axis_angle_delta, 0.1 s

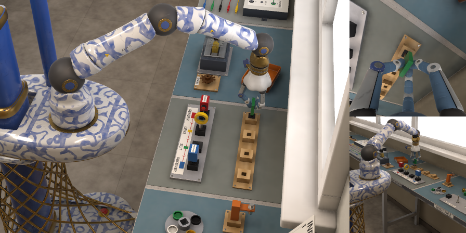R 634 203 81, 0 -1 -100, 100 0 0, 4, tips 0 -14 144, 6 5 142, -5 6 142. Base. Camera 627 -1306 1404, -13 72 -68, 98 18 0

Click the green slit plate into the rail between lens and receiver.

position: 0.0 0.0 0.0; gripper: 2.3; thumb: 0.0 2.7 -1.8; index: -2.6 -1.7 -2.4; middle: 2.6 -1.8 -2.4
